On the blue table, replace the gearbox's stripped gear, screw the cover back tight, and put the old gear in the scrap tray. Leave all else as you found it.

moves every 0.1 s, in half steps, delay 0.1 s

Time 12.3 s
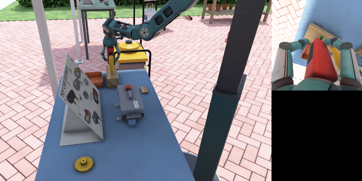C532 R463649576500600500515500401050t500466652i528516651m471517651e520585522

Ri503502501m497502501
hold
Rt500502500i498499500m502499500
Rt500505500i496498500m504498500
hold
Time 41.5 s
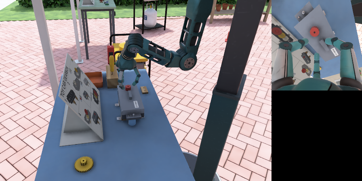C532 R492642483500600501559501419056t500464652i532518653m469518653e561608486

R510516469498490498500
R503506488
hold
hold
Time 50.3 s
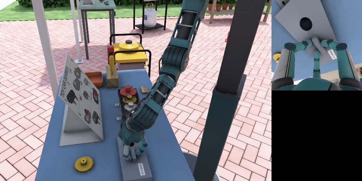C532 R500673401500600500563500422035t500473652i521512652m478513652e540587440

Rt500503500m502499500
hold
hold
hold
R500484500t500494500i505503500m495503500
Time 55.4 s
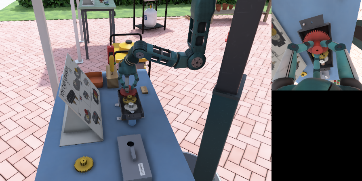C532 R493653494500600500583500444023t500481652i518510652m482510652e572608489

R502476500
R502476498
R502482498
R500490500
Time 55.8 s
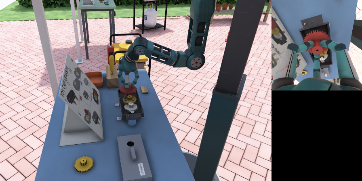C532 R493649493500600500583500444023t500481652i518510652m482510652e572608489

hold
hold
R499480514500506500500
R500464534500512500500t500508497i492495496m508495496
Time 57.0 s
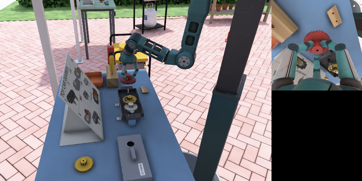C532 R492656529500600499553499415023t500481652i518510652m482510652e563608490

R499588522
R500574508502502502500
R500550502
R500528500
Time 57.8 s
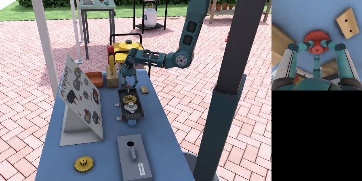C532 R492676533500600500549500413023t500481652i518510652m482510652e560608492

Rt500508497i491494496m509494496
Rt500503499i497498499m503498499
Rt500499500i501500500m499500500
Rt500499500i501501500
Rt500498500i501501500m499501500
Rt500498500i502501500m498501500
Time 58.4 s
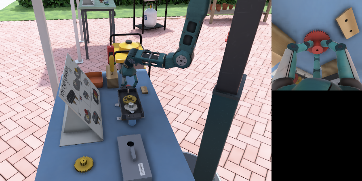C532 R492676533500600500549500413027t500479653i519511652m481511652e560608492

Rt500494500i505503500m495503500
Rt500494500
Ri503502500
hold
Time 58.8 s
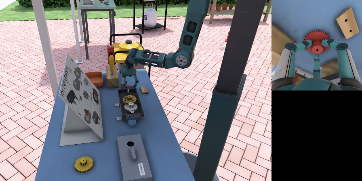C532 R492676533500600500549500413034t500475653i522513652m478513652e560608492

Rt500499500
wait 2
R500474500t500497500i502501500m498501500
R500444498
R503422482500496500500i502501500m498501500
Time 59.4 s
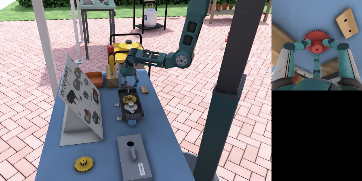C532 R492676533500600500549500413040t500472653i524514652m476514653e561608492

R504412464500490500500
R503420440500482498500
R507436418500476498500
R508452404498470500500
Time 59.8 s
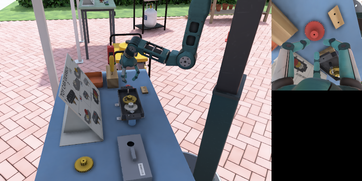C532 R493656526500600500555501417045t500469653i526515652m474515653e564608490

R508464398498466500500
R508476398498464498500
R508484398498462498500
R508496400498462500500
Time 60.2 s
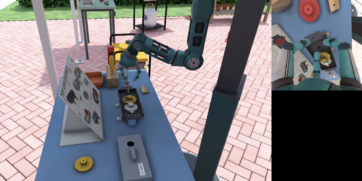C532 R494648504500600500574501433045t500469653i526515652m473515653e571608488

R505506406498464500500
R505518420498468500500
R506524438498474500500
R504516464498486500500
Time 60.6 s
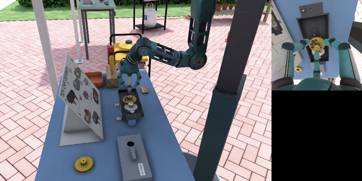C532 R496648484500600501589501455045t500469653i526515652m473515653e574608490

R501506486
hold
hold
hold
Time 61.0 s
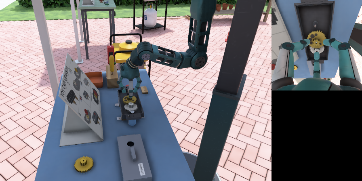C532 R496650479500600500592500460045t500469653i526515652m473515653e574608490

hold
hold
R498526502t500506500i496498500m505497500
R496548502
R498534502500498500500t500506500i496498500
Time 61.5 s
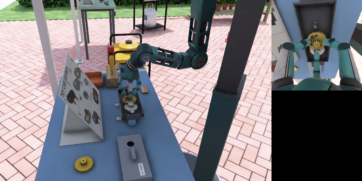C532 R496654480500600500592500460040t500472653i525514652m475514653e575608490

Rt500506500i496497500m505497500
R502502500500500500500t500506500i496498500m505497500
Rt500506500i496497500
Rt500506500i496497500m505497500
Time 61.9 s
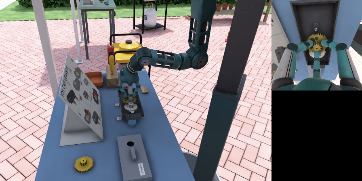C532 R496657480500600500592500461027t500480653i520512653m481511653e575608490

Rt500506500i496497500m505497500
Rt500501500i496497500m505497500
Rt500500499i495497500m500500499
Rt500505498i497498499m505497498
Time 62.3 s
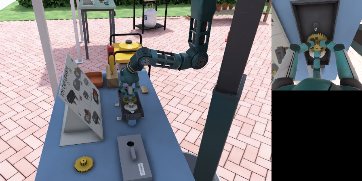C532 R496657480500600500592500461020t500482654i516509653m484509654e575608490

R500500500t500510496i492496496m510494495
Rt500512495i491495494m512493494
Rt500510496
Rm511493494
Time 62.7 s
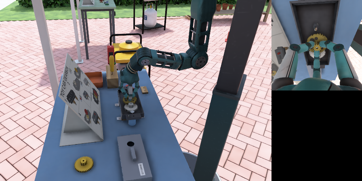C532 R496657480500600500592500461018t500484653i515509652m484509653e575608490

hold
R500496500
R500492500
R500484500
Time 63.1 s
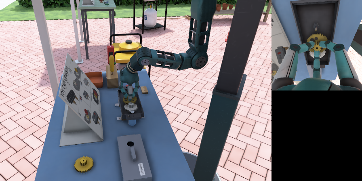C532 R496657480500600500592500461018t500484653i515509652m485509653e575608490

R502476500
R502476500
R500482500t500511496i490494495m512492494
Rt500512495i488493494m514491493
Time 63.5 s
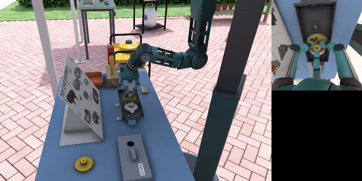C532 R496652480500600500592500461018t500484653i515509652m485509653e575608490

Rt500513494i487492493m515491492
Rm515490492
hold
R500494502
R496474508500504500500
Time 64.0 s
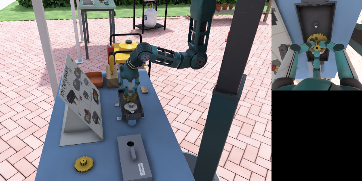C532 R496652480500600500592500461017t500485653i515509652m485509653e574608490

R487454517500508500500
R467456544500516500500
R448472569500526498500
R439498581500530498500t500509496i491495496m511493494
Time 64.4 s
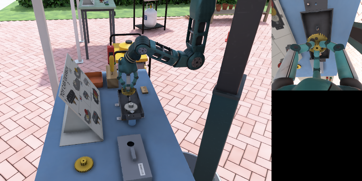C532 R492644485500600500589500455017t500485653i515509652m485509653e569608489

R439518583502528500500t500510495i490494495m512492493
R439530583502524500500t500511494i488493494m514491492
R441538581502522502500t500512494i487493493m515490492
R445548577502520502500
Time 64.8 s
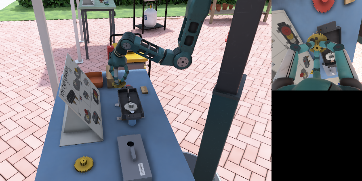C532 R479647503501600499578499437017t500484653i515509652m485509653e555607489

R450558569502516500500
R459574556502512502500
R468588540502510502500
R483586523
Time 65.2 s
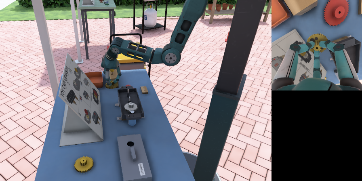C532 R469657517501600499570499428017t500485653i515509652m485509653e544605493

R493574510
R500550500
R500528498
R500512498t500510496i489494495m513491493
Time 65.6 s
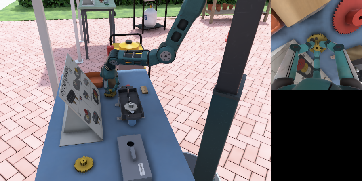C532 R466675521501600500567499426017t500485653i515509652m485509653e540603495

Rt500509496i491495496m511493494
Rm511493494
Rm511493494
R500500500t500507497i493496497m508494496
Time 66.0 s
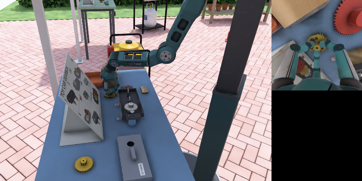C532 R465677521500600500568500426018t500484653i516509652m485509653e540603494

Rt500502499i498499499m503498499
Rt500499500i501500500m499500500
Rt500499500i501501500
Rt500498500i502501500m499501500
Rt500498500i502501500m498501500
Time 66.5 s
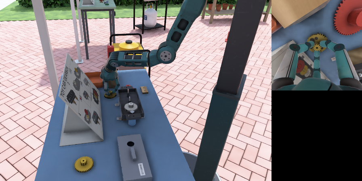C532 R465677521500600500568500426021t500483653i517510653m483510653e540603494

Rt500493499i505503499m495503499
Rt500490499i508505500m492504499
Ri506503500
Rm496502500
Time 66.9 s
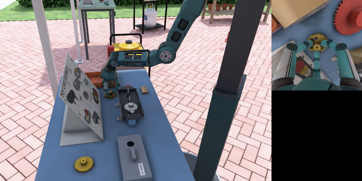C532 R465677521500600500568500426032t500476653i521512652m479512653e540603494

hold
hold
R500474500t500498500i502501500m498501500
R500446496
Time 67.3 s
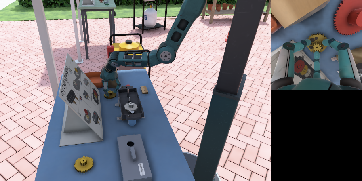C532 R465677521500600500568500426040t500471652i524514652m475514652e540603494

R500432472500492500500
R501428446500482500500
R503440420500476500500
R502456404500472498500
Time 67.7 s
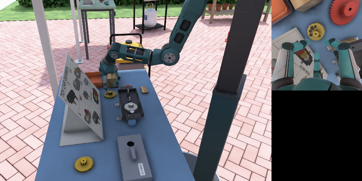C532 R465661513499600500574501432044t500470652i526515652m474515653e544605492

R500464398498468498500
R500466398498468500500
R502466398498468500500
R502464398498466498500
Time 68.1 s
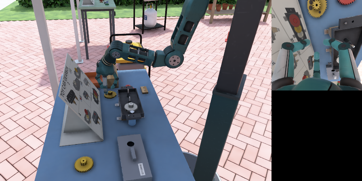C532 R466653491499600500587501451044t500470652i526515652m474515653e546605487

R500464398498466498500
R500464398500468500500
R500464398500470500500
R498466398498470500500
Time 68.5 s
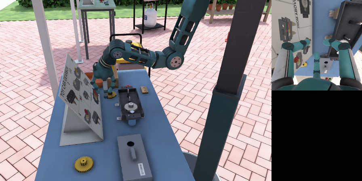C532 R466645468500600501597501475044t500470652i526515652m474515653e545605482

R496468398498470498500
R494470399498470498500
R490472397498472500500
R488474397498474500500
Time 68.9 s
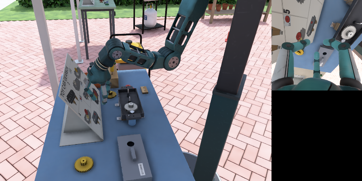C532 R465638446500600500600500498044t500470652i526515652m474515653e539602474

R484476395498474500500
R482480397498476500500
R478482397500478500500
R474484396500480500500
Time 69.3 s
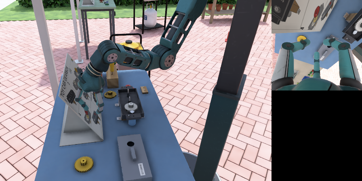C532 R461633422500600500599499517044t500470652i526515652m474515653e531596463

R470488396498482502500
R470492402498484502500
R473494416498486500500
R478494435498490500500
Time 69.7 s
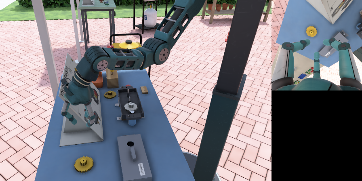C532 R455631400501600501595499530044t500470652i526515652m474515653e522583449

R486498465498496502500
hold
hold
R500498502
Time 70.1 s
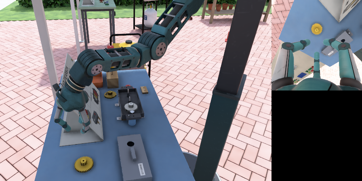C532 R452631393500600501594499533044t500470652i526515652m474515653e518576443

hold
hold
R500504500
R500512500e500512500
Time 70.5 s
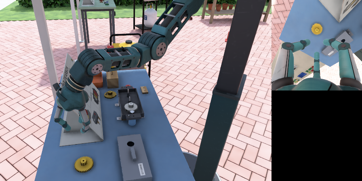C532 R452631394500600500595500533044t500470652i526515652m474515653e518576443

R500524502e500526500
R500534502e500538500
R500544500e500542500
R500554500e500544500
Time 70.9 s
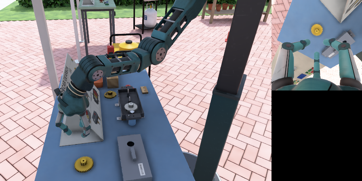C532 R452637394500600500595500533044t500470652i526515652m474515653e518581444

R500550500e500542500
R500540500e500540500
R502538500e500540500
R502540500e500540500
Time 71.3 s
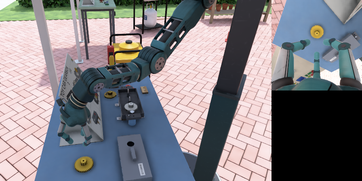C532 R452646394500600500595500533044t500470652i526515652m474515653e518590444

R500538500e500540500
R500540500e500542500
R500540500e500542500
R500542500e500542500
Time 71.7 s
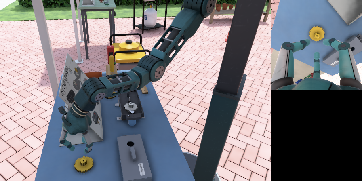C532 R452656394500600500595500533044t500470652i526515652m474515653e518599444

R500540500e500542500
R500540500e500542500
R500540500e500542500
R500536500e500542500
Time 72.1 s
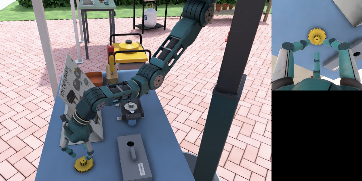C532 R452666394500600500595500533044t500470652i526515652m474515653e518608443

R500526500e500538500
R500512500e500522500
Re500506500
hold
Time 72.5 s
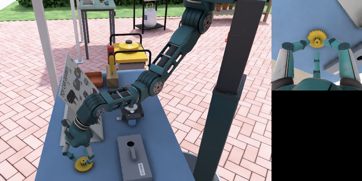C532 R452670394500600500595500533044t500470652i526515652m474515653e518616443

hold
hold
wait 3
R500528504t500505500i496498500m504497500
R498550508
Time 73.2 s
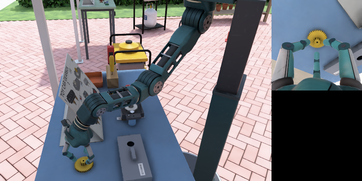C532 R452670394500600500595500533044t500470652i526515652m474515653e518616443

R498536506t500505500i496498500m504497500
R500512502t500505500i496497500m505497500
Rt500505500i496498500
Rt500505500i496497500m505497500
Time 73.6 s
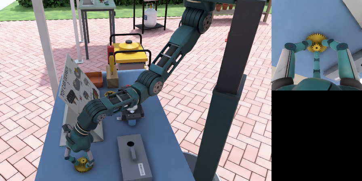C532 R452677394500600500595500533033t500476652i522513652m478512653e518616444

Rt500505500i496497500m505497500
Rt500505500i496497500m505497500
Rt500505500i496497500m505497500
Rt500499500i495497500m501500500
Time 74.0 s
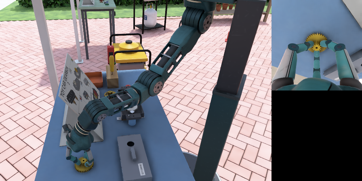C532 R452677395500600500595500533022t500482653i517510653m484510653e518617444

Rt500502499i498499499m504498498
Rt500507497i493496496m509495495
Rt500510496i491495495m512493494
Ri491495495
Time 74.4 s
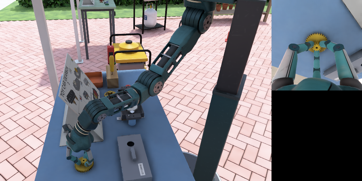C532 R452677395500600500595500533018t500483652i515509652m485509653e518617444

hold
Rm510494495
R500496500
R498492500
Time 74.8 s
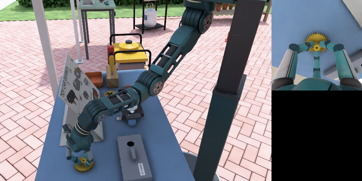C532 R452677395500600500595500533018t500483652i515509652m485509653e518617444

R500484500
R500476500
R500478500
R500482500
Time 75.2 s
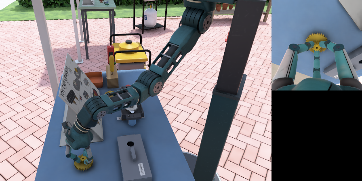C532 R452674395500600500595500533018t500483652i515509652m485509653e518617444

R500490500
hold
hold
hold
R500492502e500492500
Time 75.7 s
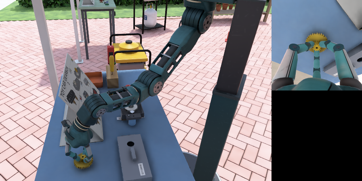C532 R452672394500600500595500533018t500483652i515509652m485509653e518616444

R500480502e500482502
R500470500e500470500
R502460500e500464500
R502448500e500460500
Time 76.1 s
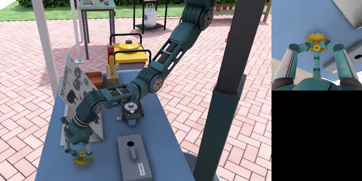C532 R452668395500600500595500533018t500483652i515509652m485509653e518613444

R500450500e500458500
R500458500e500458500
R500462500e500460500
R500464500e500462500
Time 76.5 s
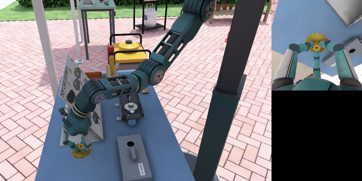C532 R452656395500600500595500533018t500483652i515509652m485509653e518604444

R500462500e500462500
R500462500m510493495e500462500
R500460502m510493495e500462500
R500460502m509493495e500462500
